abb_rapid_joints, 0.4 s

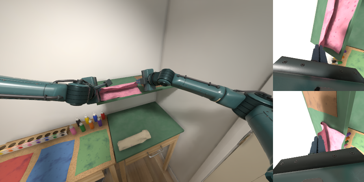R joints 83 49 -75 104 49 -44 -41, 625 -138 1227, 82 40 -41, -41 -8 -91, 2. L joints 123 30 -123 115 37 -60 21, 581 93 1225, 91 -8 -41, -42 -8 -90, 2. Torso joints 508. Base. Head -12 30. Camera 118 -19 1460, 85 -18 -50, -21 -98 0
T_ROB_R: MoveAbsJ [83.0,49.0,-75.5,104.4,48.8,-44.4,-41.0], vmax, fine, tool0;
T_ROB_R: g_MoveTo 1.8;
T_ROB_L: MoveAbsJ [122.9,29.7,-122.6,114.5,37.2,-60.4,20.9], vmax, fine, tool0;
T_ROB_L: g_MoveTo 1.8;
Set_torso [507.6];
Set_base [0.0,0.0,0.0];
Set_head [-12.0,30.1];

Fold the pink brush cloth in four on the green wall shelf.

T_ROB_R: MoveAbsJ [76.3,52.4,-74.4,110.4,36.7,-41.4,-34.2], vmax, fine, tool0;
T_ROB_R: g_MoveTo 0.0;
T_ROB_L: MoveAbsJ [119.1,29.2,-123.8,119.4,27.4,-67.0,27.2], vmax, fine, tool0;
T_ROB_L: g_MoveTo 0.0;
Set_head [-12.0,30.2];
